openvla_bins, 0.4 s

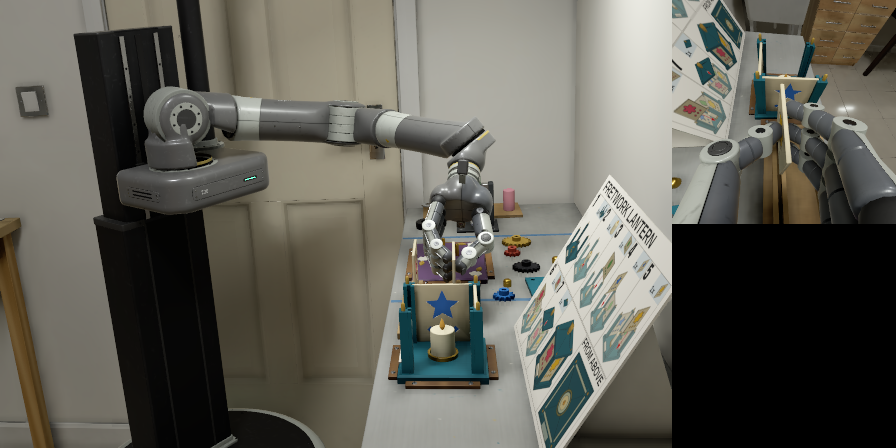R 202 64 1322, -19 80 -57, -97 -7 23, 0, tips 0 -13 176, 30 9 178, 0 9 178, -30 10 178. Base. Camera 568, -7 -96 -28

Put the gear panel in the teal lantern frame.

127 120 126 128 128 128 0 128 128 128 128 128 128 128 128 128 128 128 128 128 128 128
